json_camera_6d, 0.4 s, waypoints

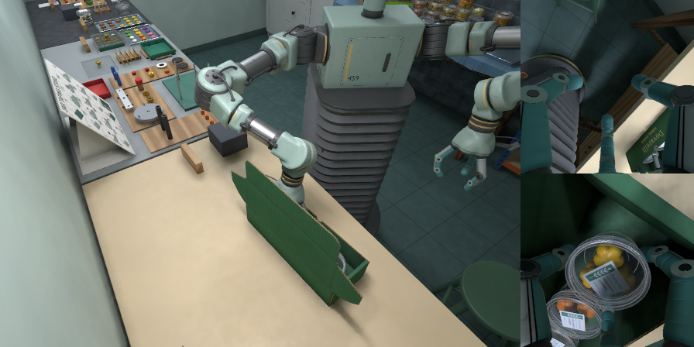R 64 134 937, -13 77 62, 77 -31 55, 83, tips 0 -52 147, 43 27 146, -40 25 146. L 547 10 870, -2 82 57, 14 56 -81, 70, tips 0 43 145, 37 -21 145, -37 -21 145. Base. Camera 805, -2 -70 -72
{"right": {"position": [0.064, 0.134, 0.937], "rotation": [-0.620, -0.554, 0.556, 0.774, -0.314, 0.550], "gripper": 0.083, "thumb": [0.000, -0.052, 0.147], "index": [0.043, 0.027, 0.146], "middle": [-0.040, 0.025, 0.146]}, "left": {"position": [0.547, 0.010, 0.870], "rotation": [0.990, -0.061, 0.129, 0.141, 0.564, -0.814], "gripper": 0.070, "thumb": [0.000, 0.043, 0.145], "index": [0.037, -0.021, 0.145], "middle": [-0.037, -0.021, 0.145]}, "base": [0.000, 0.000, 0.000]}

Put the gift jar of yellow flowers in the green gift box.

{"right": {"position": [0.064, 0.134, 0.937], "rotation": [-0.614, -0.556, 0.561, 0.779, -0.309, 0.546], "gripper": 0.087, "thumb": [0.000, -0.055, 0.147], "index": [0.045, 0.028, 0.146], "middle": [-0.041, 0.026, 0.146]}, "left": {"position": [0.548, 0.010, 0.870], "rotation": [0.990, -0.060, 0.130, 0.141, 0.564, -0.814], "gripper": 0.070, "thumb": [0.000, 0.043, 0.145], "index": [0.037, -0.021, 0.145], "middle": [-0.038, -0.021, 0.145]}, "base": [0.000, 0.000, 0.000]}
